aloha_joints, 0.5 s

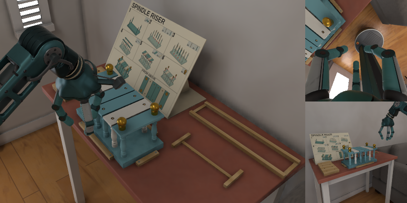R joints -77 2 120 8 -83 169, 145 353 235, 0 0 -100, -1 -100 0, 49, tips 0 -33 152, 28 16 152, -29 17 153. Torso joints 823. Base. Camera 609 -45 763, -44 65 -62, 82 57 1
[-1.343, 0.040, 2.086, 0.145, -1.442, 2.954, 0.33, 0.000, -0.033, 0.152, 0.028, 0.016, 0.152, -0.029, 0.017, 0.153, 0.823, 0.000, 0.000, 0.000]

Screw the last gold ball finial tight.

done
